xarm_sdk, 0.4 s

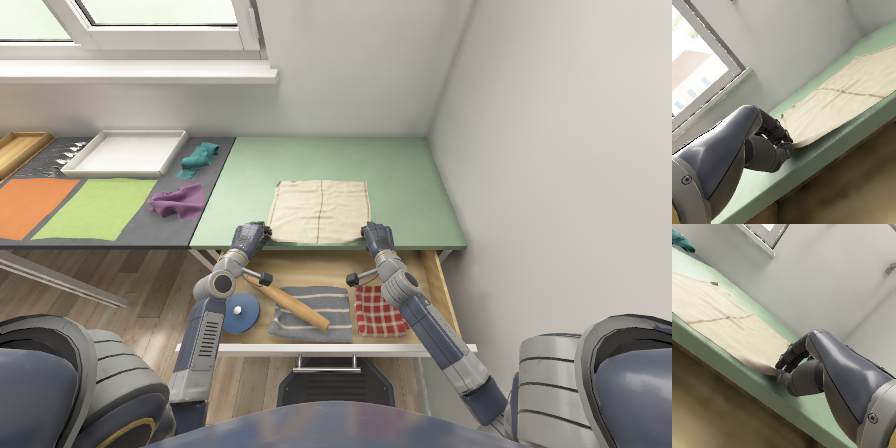R 484 -94 825, 56 10 -82, 81 14 57, 0, tips 15 45 122, 21 57 126, 4 56 125, -12 49 121, -28 53 109. L 486 220 826, 56 -11 -82, -81 14 -57, 0, tips 16 -46 122, 22 -57 126, 4 -55 124, -12 -56 121, -27 -53 110. Base. Head 0 54. Camera 105 0 1426, 58 0 -81, 0 -100 0
right.set_servo_cartesian([484.5, -94.0, 824.6, 145.5, -0.4, 99.9])
right.set_gripper_position(0)
right.move_thumb(15.1, 44.6, 122.0)
right.move_index(20.8, 56.7, 125.7)
right.move_middle(3.8, 55.8, 124.6)
right.move_ring(-11.9, 48.6, 121.1)
right.move_little(-27.9, 52.7, 109.3)
left.set_servo_cartesian([485.9, 219.8, 825.5, -145.4, -0.4, -100.4])
left.set_gripper_position(0)
left.move_thumb(16.0, -45.5, 121.5)
left.move_index(21.7, -56.9, 125.6)
left.move_middle(4.0, -55.0, 124.2)
left.move_ring(-12.5, -55.7, 120.8)
left.move_little(-27.3, -53.2, 109.5)
base.move(0.0, 0.0, 0.0)
head.move(0.0, 54.3)

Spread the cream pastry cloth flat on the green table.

right.set_servo_cartesian([467.9, -94.1, 814.7, 146.5, -0.2, 99.9])
right.move_thumb(16.6, 56.5, 117.1)
right.move_index(20.2, 45.1, 121.7)
right.move_middle(4.2, 53.0, 123.7)
right.move_ring(-11.9, 49.4, 121.1)
right.move_little(-27.8, 53.1, 109.4)
left.set_servo_cartesian([468.4, 219.6, 815.7, -146.2, -0.5, -100.4])
left.move_thumb(17.1, -54.9, 117.4)
left.move_index(20.5, -46.5, 121.8)
left.move_middle(4.2, -53.2, 123.1)
left.move_ring(-12.5, -55.5, 120.7)
left.move_little(-27.2, -53.2, 109.5)
base.move(-0.1, 0.0, 0.0)
